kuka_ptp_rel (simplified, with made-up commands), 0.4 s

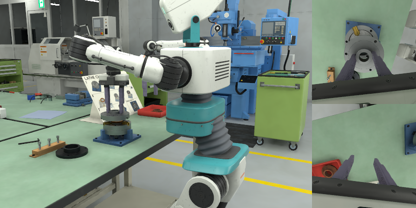R joints 117 55 -107 109 -74 90 -108, 425 -260 978, 0 0 -100, 35 94 0, 64. L joints 108 26 -100 105 -74 85 2, 410 79 949, -1 1 -100, -96 -27 1, 52. Torso joints 323. Base. Camera -457 1191 1256, 49 -85 -20, -86 -50 0

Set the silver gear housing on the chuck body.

R: PTP_REL {A1 -0.06, A2 0.07, A3 -0.04, A4 0.07, A5 -0.08, A6 -0.09, A7 -0.01}
R: GRIP(64.9)
L: PTP_REL {A1 -2.04, A2 -4.56, A3 -0.60, A4 -4.15, A5 -1.37, A6 -1.29, A7 0.35}
L: GRIP(42.0)
